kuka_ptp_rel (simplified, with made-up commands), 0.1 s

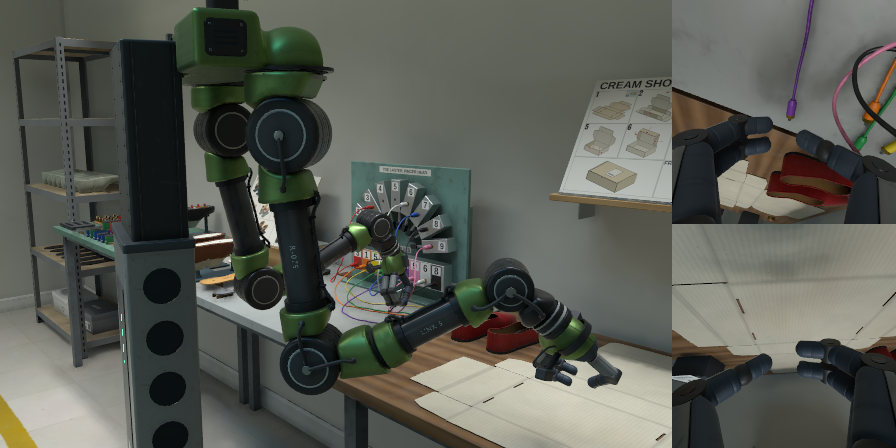R joints 35 0 121 0 -69 -132, 516 -440 124, 55 20 -81, -35 94 0, 23, tips 0 -20 130, 12 20 130, -12 20 130. L joints 4 5 112 -4 -82 -145, 542 216 68, 4 -30 -95, 84 53 -13, 23, tips 0 20 129, 12 -19 131, -12 -20 131. Torso joints 597. Base. Camera -255 -1171 564, 40 90 -17, 92 -40 -1

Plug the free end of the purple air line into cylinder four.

R: GRIP(22.9)
L: PTP_REL {A1 0.18, A2 -0.21, A3 -0.37, A4 0.10, A5 0.58, A6 -0.17}
L: GRIP(23.0)
